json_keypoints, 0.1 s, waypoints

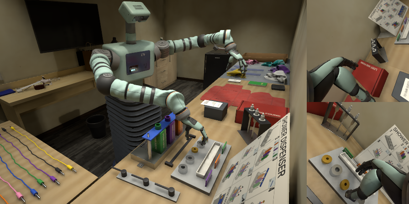R 646 -124 78, 0 0 -100, 95 31 0, 53, tips 13 7 104, 20 72 105, 5 72 105. L 569 329 282, 0 0 -100, -100 10 0, 81, tips 13 11 103, 19 -88 105, 5 -89 106. Base. Camera 1030 -656 544, -71 58 -40, 65 76 -6
{"right": {"points": [645.6, -123.2, 197.6, 610.8, -134.9, 77.7, 680.3, -112.6, 77.6], "thumb": [12.6, 6.8, 104.2], "index": [19.6, 72.3, 104.9], "middle": [5.4, 72.5, 105.4]}, "left": {"points": [568.8, 329.1, 401.7, 518.7, 333.7, 281.7, 618.8, 323.7, 281.7], "thumb": [12.9, 10.8, 103.2], "index": [19.3, -88.0, 104.7], "middle": [5.2, -89.4, 105.7]}, "base": [0.0, 0.0, 0.000]}

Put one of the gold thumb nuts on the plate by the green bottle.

{"right": {"points": [646.1, -123.2, 192.0, 614.3, -133.9, 72.1, 677.8, -113.6, 71.9], "thumb": [12.6, 11.8, 104.2], "index": [19.6, 66.3, 104.9], "middle": [5.5, 67.5, 105.4]}, "left": {"points": [569.3, 329.1, 401.7, 520.1, 333.5, 281.9, 617.3, 323.5, 281.5], "thumb": [12.9, 0.8, 104.2], "index": [20.3, -82.0, 104.7], "middle": [5.2, -84.4, 104.7]}}
